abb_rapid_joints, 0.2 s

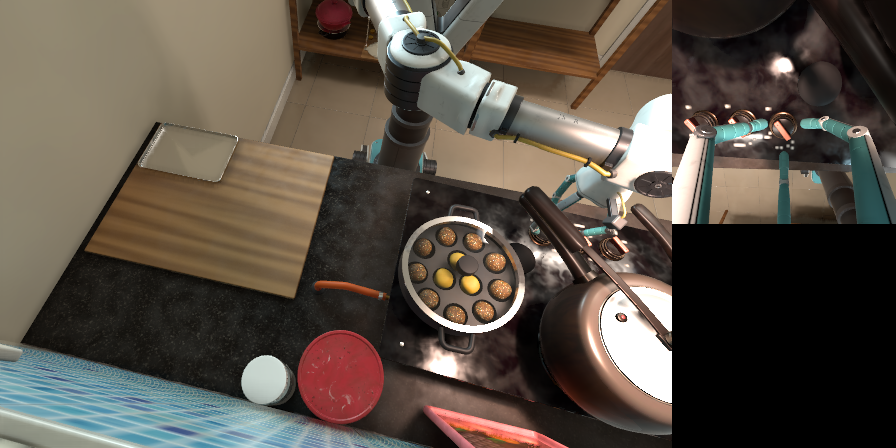R joints 97 -13 -85 55 -90 94 12, 516 262 118, -2 3 -100, -56 -83 -1, 57, tips 0 -35 199, 31 18 199, -30 18 200. Torso joints 294. Base. Camera 909 -160 759, -46 -4 -89, -13 99 2
MoveAbsJ [96.9,-12.7,-84.9,54.8,-89.6,93.8,11.8], vmax, fine, tool0;
g_MoveTo 57.5;
Set_thumb [0.0,-35.0,199.4];
Set_index [30.6,17.6,199.5];
Set_middle [-30.4,17.6,199.7];
Set_torso [293.8];
Set_base [0.0,0.0,0.0];

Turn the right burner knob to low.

MoveAbsJ [95.8,-13.2,-86.1,54.2,-90.4,93.0,11.6], vmax, fine, tool0;
g_MoveTo 57.4;
Set_thumb [0.0,-35.3,200.0];
Set_index [30.8,17.6,199.5];
Set_middle [-30.3,17.3,199.7];
Set_base [-0.1,0.0,0.0];
